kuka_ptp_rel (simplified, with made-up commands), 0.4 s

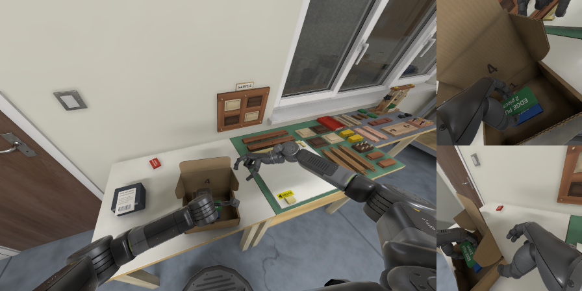R joints 45 53 -58 83 121 -51 -12, 461 -185 171, -37 65 -66, 88 48 -1, 61, tips 15 9 124, 24 85 125, 6 85 125, -10 40 66, -21 39 60. L joints 35 15 -72 110 3 -95 73, 370 -14 91, -1 0 -100, -100 -1 1, 37, tips 15 -19 124, 23 -71 126, 7 -71 125, -10 -42 56, -22 -42 51. Torso joints 389. Base. Camera 75 -15 708, 73 -11 -67, -15 -99 0

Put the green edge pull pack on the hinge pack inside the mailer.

R: PTP_REL {A1 -0.06, A2 -0.07, A3 0.03, A4 -0.20, A5 0.07, A6 -0.07, A7 -0.17}
R: GRIP(61.1)
L: PTP_REL {A1 -2.53, A2 -0.09, A3 -2.05, A4 -7.12, A5 -3.03, A6 7.75, A7 1.88}
L: GRIP(21.6)
